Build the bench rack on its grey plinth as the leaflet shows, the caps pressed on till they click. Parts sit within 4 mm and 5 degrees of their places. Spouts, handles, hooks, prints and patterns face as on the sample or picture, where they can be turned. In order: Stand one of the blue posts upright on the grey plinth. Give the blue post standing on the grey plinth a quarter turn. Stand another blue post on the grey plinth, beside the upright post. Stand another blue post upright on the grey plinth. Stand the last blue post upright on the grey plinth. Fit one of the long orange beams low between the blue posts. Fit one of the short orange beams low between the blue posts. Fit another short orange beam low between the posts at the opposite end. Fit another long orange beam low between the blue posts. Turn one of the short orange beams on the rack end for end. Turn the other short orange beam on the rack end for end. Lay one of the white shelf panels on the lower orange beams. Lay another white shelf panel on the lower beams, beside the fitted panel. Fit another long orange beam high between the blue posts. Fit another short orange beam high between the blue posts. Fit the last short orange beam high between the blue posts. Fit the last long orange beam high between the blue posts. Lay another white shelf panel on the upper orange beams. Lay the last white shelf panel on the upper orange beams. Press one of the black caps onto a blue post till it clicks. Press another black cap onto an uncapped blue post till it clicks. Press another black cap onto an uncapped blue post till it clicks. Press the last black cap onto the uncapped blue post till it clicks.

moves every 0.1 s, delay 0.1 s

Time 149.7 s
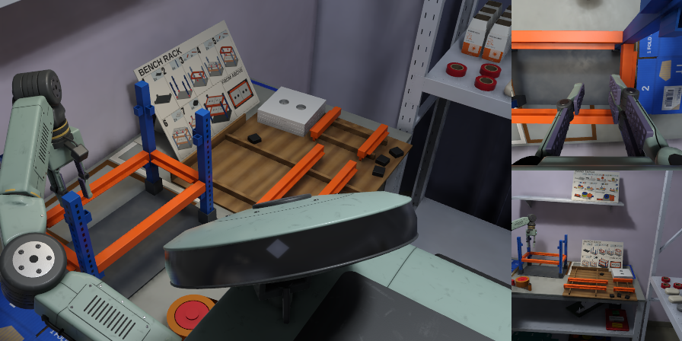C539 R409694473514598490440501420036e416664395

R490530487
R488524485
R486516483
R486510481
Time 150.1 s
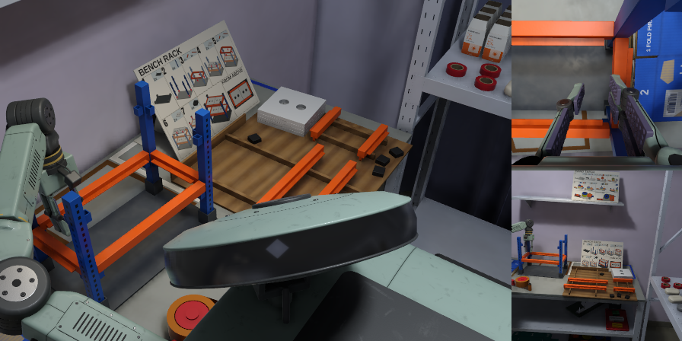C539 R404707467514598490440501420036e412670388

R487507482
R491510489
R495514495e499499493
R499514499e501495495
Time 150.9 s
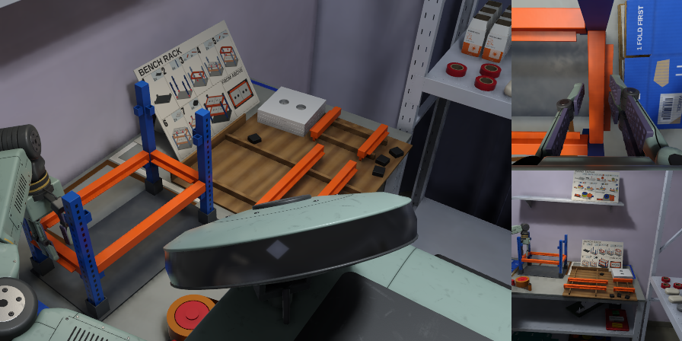C539 R398716460515598490440501420036e409671379

R500500500500500500476
hold
hold
hold
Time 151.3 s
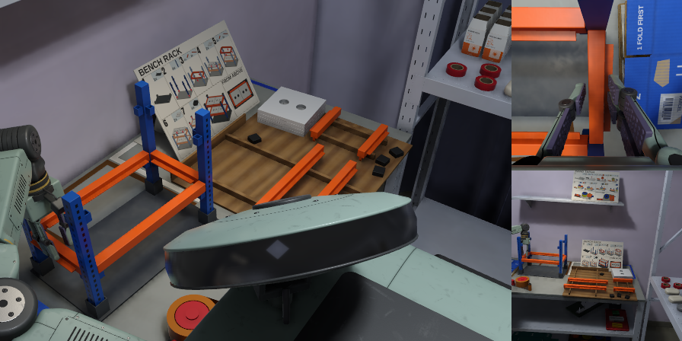C539 R398716460515598490440501420029e409671379

hold
hold
hold
hold
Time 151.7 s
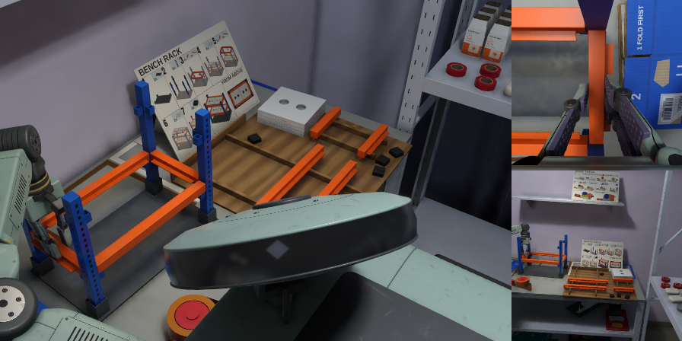C539 R398716460515598490440501420022e409671379

hold
hold
hold
R500497500
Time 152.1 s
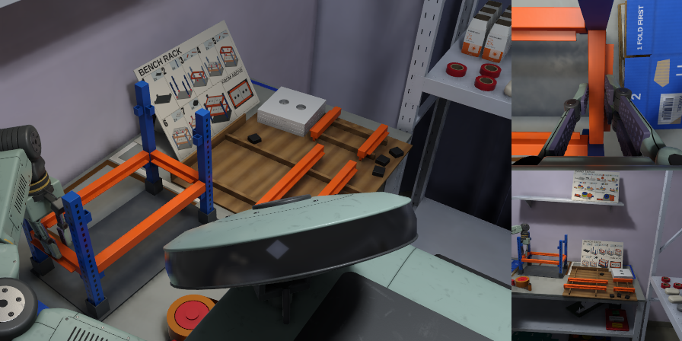C539 R398716460515598490440501420022e409671379

R500493500
R500490500
R500489500
R500490500
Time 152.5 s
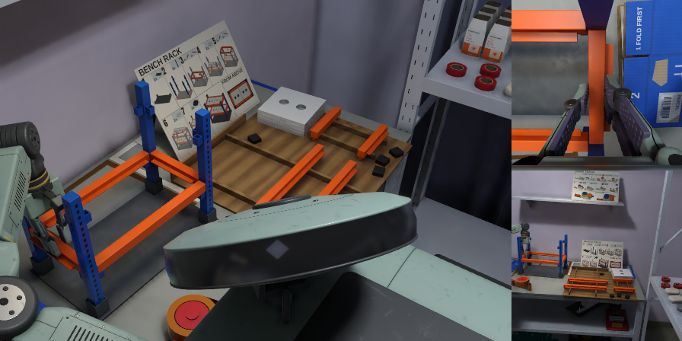C539 R398714460514598490440501420022e410670380

R500492500
hold
hold
hold
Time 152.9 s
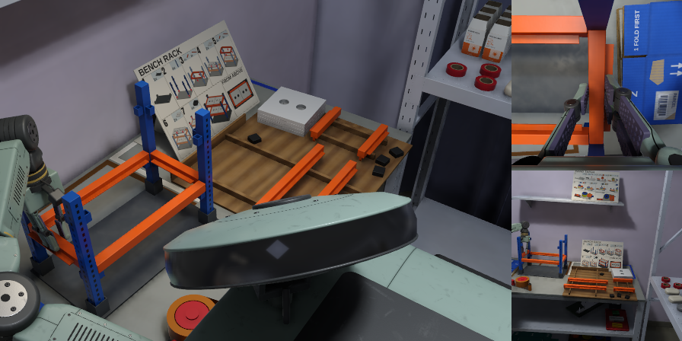C539 R398711460515598490440501420022e410669380

R497500495
R493499490
R489499487
R488499484
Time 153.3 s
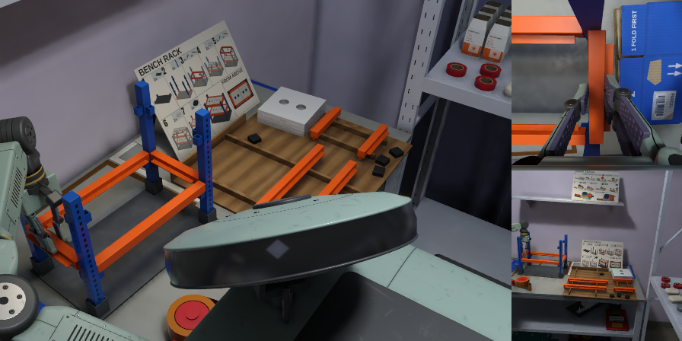C539 R397711458514598490440501420022e410669378

R485498481499498501500
R483495480499496502500
R486494486498489504500
R491494495497482507500
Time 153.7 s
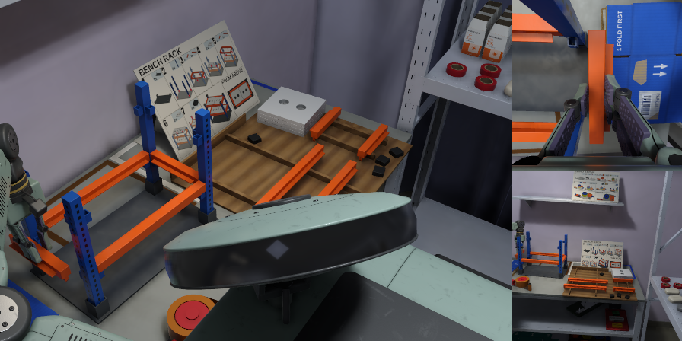C539 R391710450514599490442499419022e409668372

R493494499496478509500
R493494500497477509500
R494495500498477509500
R495495500498477508500
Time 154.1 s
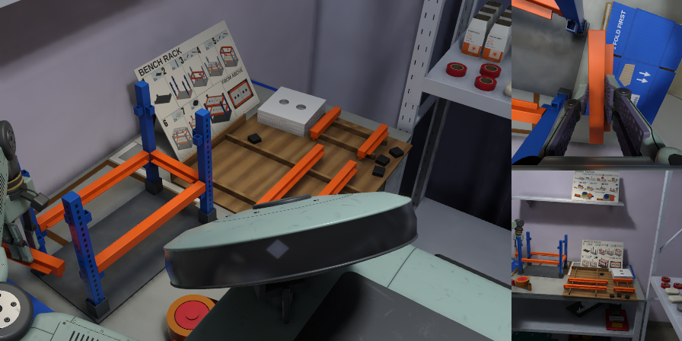C539 R387707449506599488469490405022e411664372

R496495499499477508500
R496496499500476508500e505487499
R496497499501477508500e505488498
R497498500501476507500e505490498
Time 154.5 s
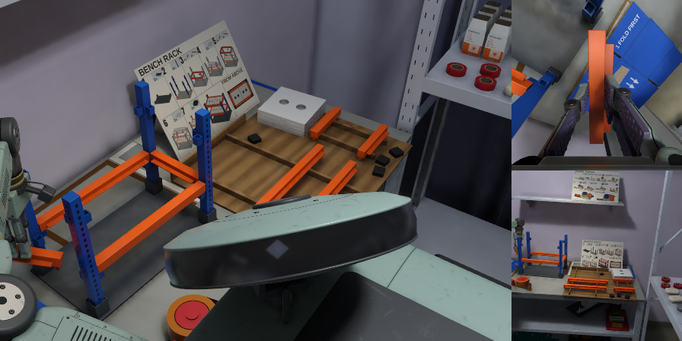C539 R385706449498599487505487401022e413659371

R498499500502476507500e502496497
R499499499502477506500e498503496
R498500499503476506500
R498501500504476506500
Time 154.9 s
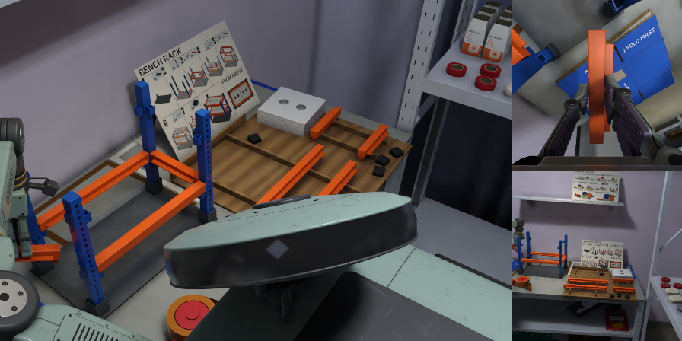C539 R384705448492599487540491409022e414657370

R499501499505476505500e499501493
R500501499505477504500e495509493
R500502499506476504500
R501502500506476504500
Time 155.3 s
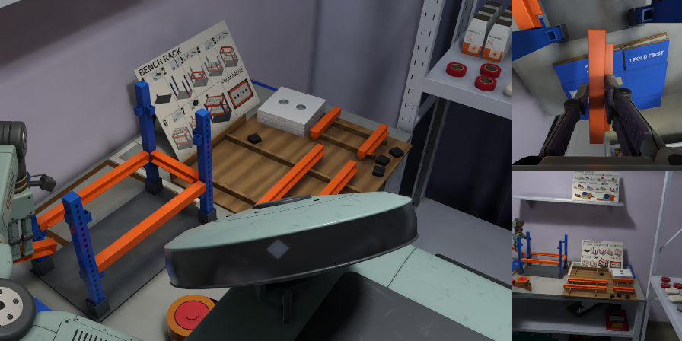C539 R383705448489599491570501429022e413658367

R501501500506476503500e499502493
R502501500507476502500e494511493
R501502500507477501500
R502502500507477501500
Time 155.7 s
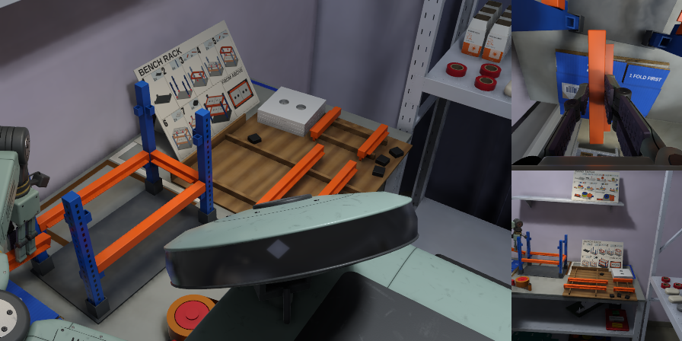C539 R384706448486599496591511459022e412660364

R503502501507476501500
R503502501507476500500e500502490
R503502501508477499500e495512492
R503501501507477499500e495513493
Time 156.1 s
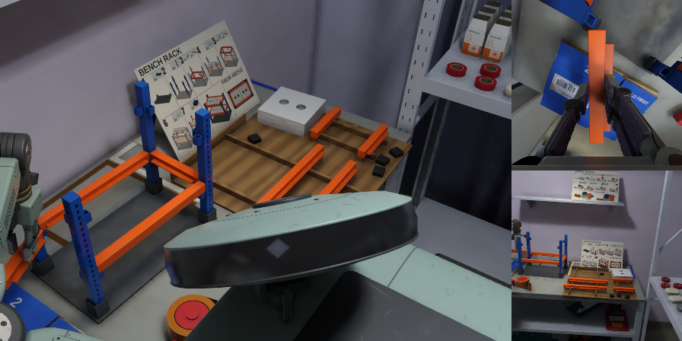C539 R385707448486599501599514495022e412661360

R504501501507476499500
R504501502506477498500
R504502502506478498500
R504502503505479498500
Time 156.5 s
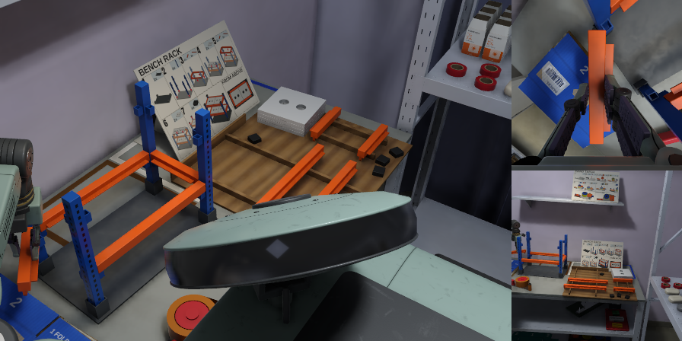C539 R387708449486599507595511530022e411664357

R504502502505479497500
R504501503505480497500e497507498
R504501502505481498500e494514499
R504501502504483498500e496511500
